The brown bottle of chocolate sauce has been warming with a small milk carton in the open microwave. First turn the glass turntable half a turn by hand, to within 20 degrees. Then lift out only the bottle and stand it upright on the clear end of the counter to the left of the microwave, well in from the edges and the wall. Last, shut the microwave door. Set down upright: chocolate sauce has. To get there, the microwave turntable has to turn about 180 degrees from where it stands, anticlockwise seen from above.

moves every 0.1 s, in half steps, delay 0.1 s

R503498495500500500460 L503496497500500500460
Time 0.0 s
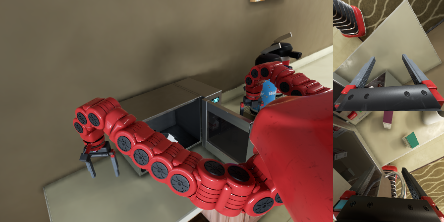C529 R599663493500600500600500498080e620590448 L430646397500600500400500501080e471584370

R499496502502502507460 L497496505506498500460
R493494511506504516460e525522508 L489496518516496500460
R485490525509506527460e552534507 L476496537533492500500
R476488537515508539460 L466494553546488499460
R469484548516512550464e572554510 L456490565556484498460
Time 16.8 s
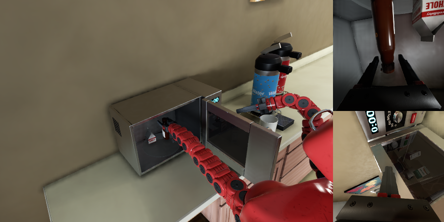C529 R581645494408532524518587453000e658660447 L478688556456514589410500456058e530680449

L503494495500502500493
hold
hold
L501498496500500500493
L501496496
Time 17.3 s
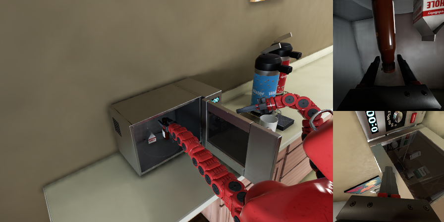C529 R581645494408532524518587453000e658660447 L479688555457514589410500457045e529682448

L501496496500500500493
hold
L502496494500500500493
hold
L502496492500500500493
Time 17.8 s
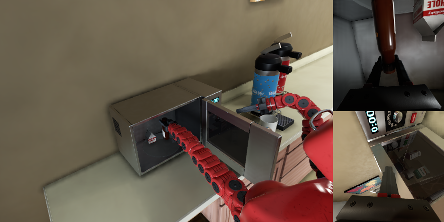C529 R581645494408532524518587453000e658660447 L478688556457514589410500457032e529679449

hold
hold
L502494494500500500504
L502488494
L502480494
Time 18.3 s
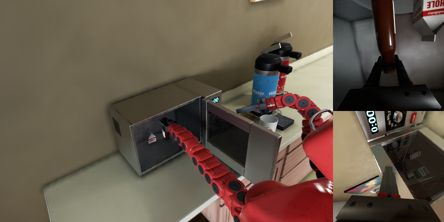C529 R581645494408532524518587453000e658660447 L479688556457514589410500457032e529680449

L502472494
L502472492e498488501
L502478492e498494501
L502486492502500501500
hold
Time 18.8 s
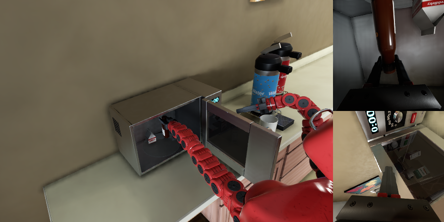C529 R581645494408532524518587453000e658660447 L479684555457515589410500457032e528679448

hold
R503496497
hold
hold
L500492494
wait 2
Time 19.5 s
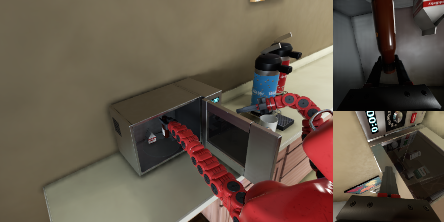C529 R581645494408532524518587453000e658660447 L478684555457514589410500457032e528680448

L502494494
hold
hold
hold
L496496484500492500500
L492496469500484500500
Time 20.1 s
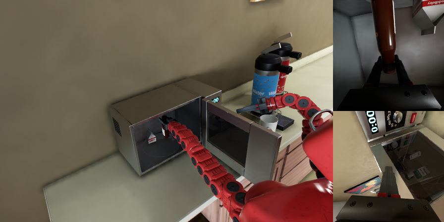C529 R581645494408532524518587453000e658660447 L478684555457514589410500457032e528680448

L484496448500474500500
L474496431500466500500
L464494416502462501500
L457496404500462500500
L454490397502468501500
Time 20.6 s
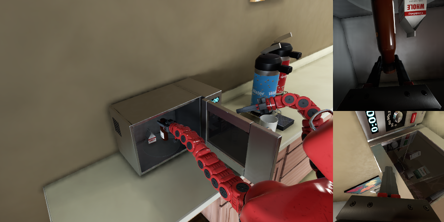C529 R581645494408532524518587453000e658660447 L474684545443515581418500442032e536686447

L452494397502474501500
L452494392502478501500
L453496387502482501500
L456498375
L463494371
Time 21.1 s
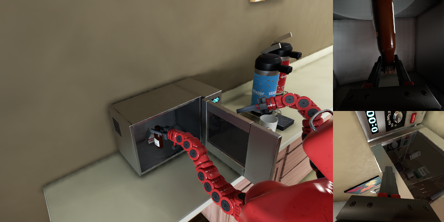C529 R581645494408532524518587453000e658660447 L465683523428514568431500428032e533698437

L470494368499506502500
L480496371499514502500
L482500369499518502500
L482502369500516500500
L477502368500508500500
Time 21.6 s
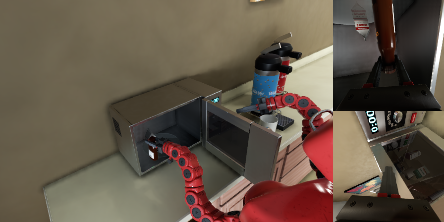C529 R581645494408532524518587453000e658659447 L459683495431514571428500430032e514708411

L468506368
L455506372500498500500
L443506378500496500500
L429508384
L417510392
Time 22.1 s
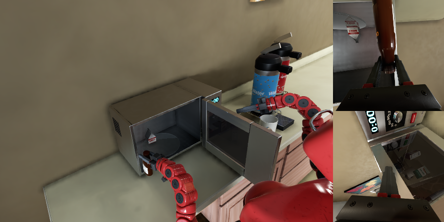C529 R581645494408532524518587453000e658659447 L450685465433514573427500432032e500713381

L404508401
L399506410
L394508417
L392508422
L389510426
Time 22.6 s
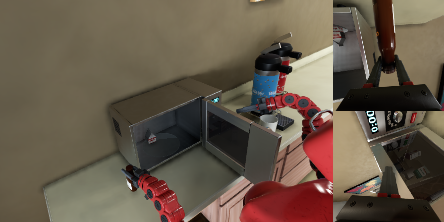C529 R581645494408532524518587453000e658660447 L431687446433514573427500432032e493714366

L388508430499496502500
L393508435499494502500
L400512441500492500500
L419516454500494500500
L439520465500494500500
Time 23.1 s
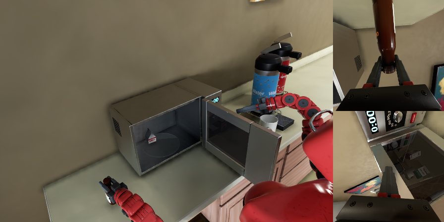C529 R581645494408532524518587453000e658660447 L407690431431513571428500430032e484713360

L464522478
L483522487
L495522495
L499522498500498500500
hold
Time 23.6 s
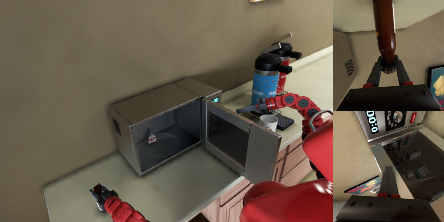C529 R581645494408532524518587453000e658660447 L398696427429514569430500429032e482715360

L502504499
hold
hold
L502500499501500498540
L502500499501500498540
L502500499500500500540
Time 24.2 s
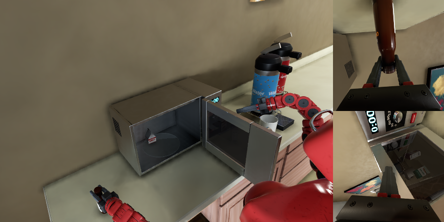C529 R581645494408532524518587453000e658660447 L398698427429513569431500428032e483716360

L501496496500500500535
hold
hold
L502496499
hold
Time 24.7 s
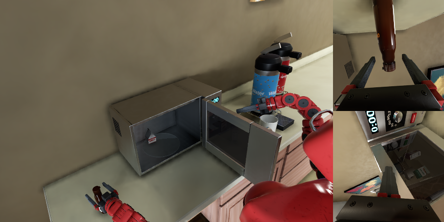C529 R581645494408532524518587453000e658660447 L398698427429514569430500428080e483716360

L508494492
L520492478
L534488463
L547486454
L557484449499502502500
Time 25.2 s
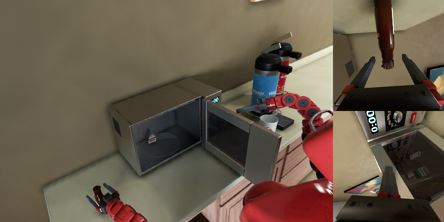C529 R581645494408532524518587453000e658660447 L400698424428514568431500428080e484717356

L564488438498504499500
L567484435
L566482437500504500500e531496421
L557480449499504502500
L544480464
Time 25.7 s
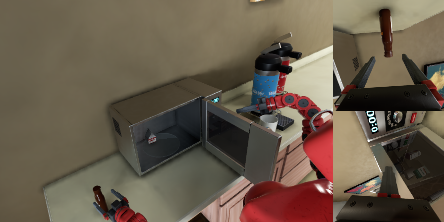C529 R581645494408532524518587453000e658659447 L413695411429514569430499428080e491718341

L527482476
L516488488
hold
hold
hold
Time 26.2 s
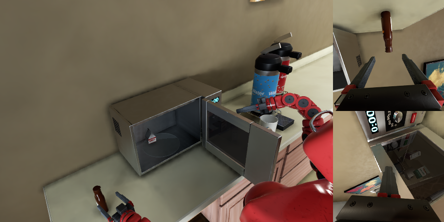C529 R581645494408532524518587453000e658659447 L419692406430514570429499429080e494716334

hold
hold
L502498501
L504498501
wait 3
R489498485499500498500
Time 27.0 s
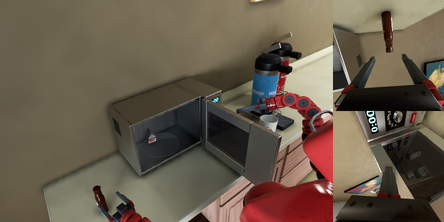C529 R581645494408532524518587453000e658659447 L419692407430514570429499429080e494717334

R476500473499500496500
R463502461499500496500
R459502460499502496500
R452500461500502500500
R449498464501504502500
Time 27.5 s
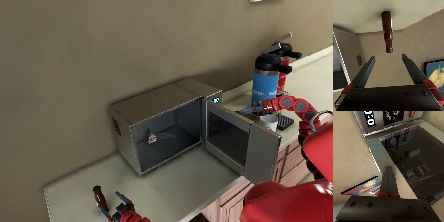C529 R574646488410535525520586453000e653661446 L419692407430514570429499429080e494717334

R443498465502504507500
R440496468504506507500
R440496470504506507500
R442496470504504507500
R440498468502504507500
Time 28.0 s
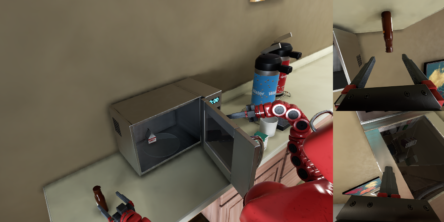C529 R562646481409530530514588454000e641667442 L419692407430514570429499429080e494717334

R439496464502504507500
R435496463503504505500
R433498464503504505500
R432498468503506505500
R429498471505508505500
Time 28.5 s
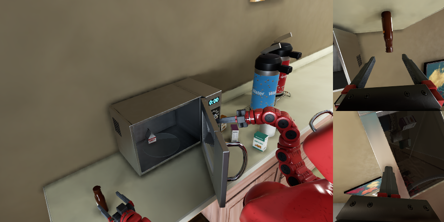C529 R547646474409526533509589455000e625672437 L419692407430514570429499429080e494717334

R426498476503510505500
R422498482505510503500
R421498486503510505500
R420498490505510505500
R419496495505512505500
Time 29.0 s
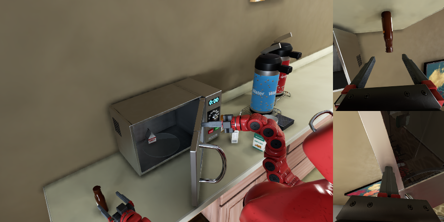C529 R530646470411522540503590457000e607675429 L419692407430514570429499429080e494717334

R417496501505512505500
R414498506505512505500
R416498511505512505500
R422498515506512508500
R427496520506512508500
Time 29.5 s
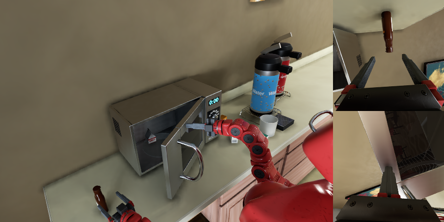C529 R511646471414518548497592460000e591676421 L419692407430514570429499429080e494717334

R432494522506512508500
R436496525506512508500
R442498524504512507500
R448500524504510507500
R454494525504510507500
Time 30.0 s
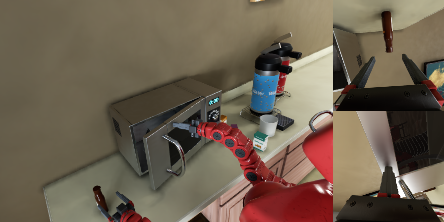C529 R495646477418511556488593464000e579673417 L419692407430514570429499429080e494716334

R460496527507508506500
R466498526505508505500
R474496522504508507500
R481496518502508507500
R486494515502508507500
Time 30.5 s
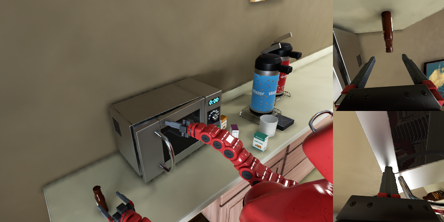C529 R487646482420506560483593468000e575670417 L419692407430514570429499429080e494716334

R489498518505510505500
R488498515505508505500
R488498515504508507500
R489496518506508508500
R489496518506506510500
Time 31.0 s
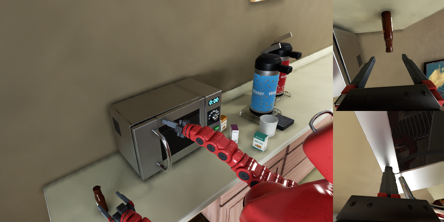C529 R484646486424501565476593472000e571669415 L419692407430514570429499429080e494716334

R489496518506504508500
hold
R496498509501500502500
hold
hold
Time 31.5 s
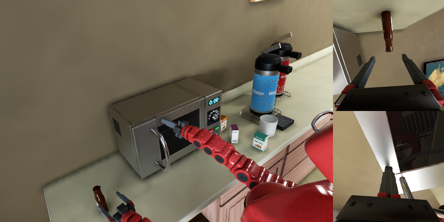C529 R483646487426495567472593475000e569669414 L419692406430514570429499429080e494716334

hold
R506498493
R520498478499502498500
R543500462499502496500
R571498450498504493540
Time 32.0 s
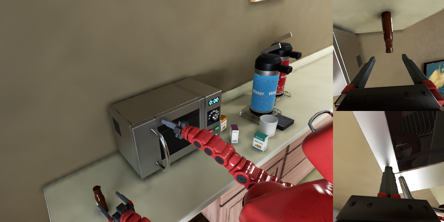C529 R484646486426496567472593475000e569672414 L419693407430514570429499429080e494717334

R596500450498504491540
R606508457499506489540 L503496497
R606512468499506489540 L501498498
R595508475500504492540
R575506482500504494540
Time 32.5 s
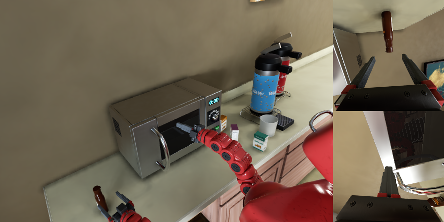C529 R504648477428501570477594475000e575685409 L419692407430514570429499430080e494717334

R557504488499502496540
R533502492499502498540
R516500496499500498540
R505496497500500500540
R503496497500500500535
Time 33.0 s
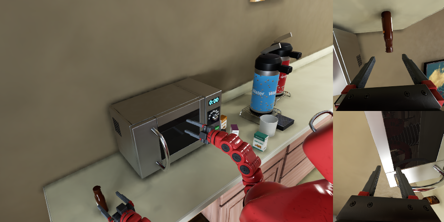C529 R513649475429503571480595475052e579689408 L419692407430514570429499429080e494717334

hold
hold
hold
hold
hold
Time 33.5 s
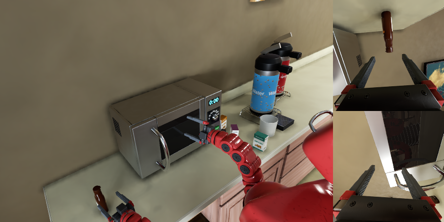C529 R513649475429503571480595475080e579689408 L419692407430514570429499429080e494717334

hold
hold
hold
hold
hold
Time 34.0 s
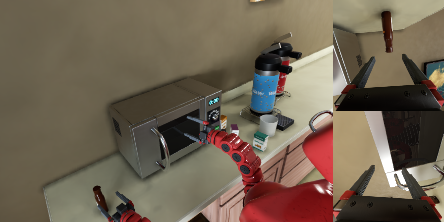C529 R513649475429503571480595475080e579689408 L419692407430514570429499429080e494717334

done
